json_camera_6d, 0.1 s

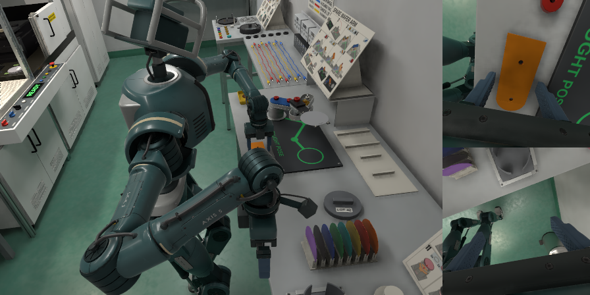R 85 205 675, 9 80 60, -4 60 -80, 110. L 156 5 1346, 8 80 59, 99 -11 1, 68. Base. Camera 837, -9 -80 -60
{"right": {"position": [0.085, 0.205, 0.675], "rotation": [0.995, -0.051, -0.082, -0.035, 0.603, -0.797], "gripper": 0.110}, "left": {"position": [0.156, 0.005, 1.346], "rotation": [-0.069, -0.588, 0.806, 0.994, -0.105, 0.008], "gripper": 0.068}, "base": [0.000, 0.000, 0.000]}

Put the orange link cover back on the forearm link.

{"right": {"position": [0.085, 0.204, 0.675], "rotation": [0.995, -0.051, -0.083, -0.035, 0.603, -0.797], "gripper": 0.110}, "left": {"position": [0.157, 0.011, 1.351], "rotation": [-0.078, -0.587, 0.806, 0.994, -0.111, 0.015], "gripper": 0.040}, "base": [0.000, 0.000, 0.000]}
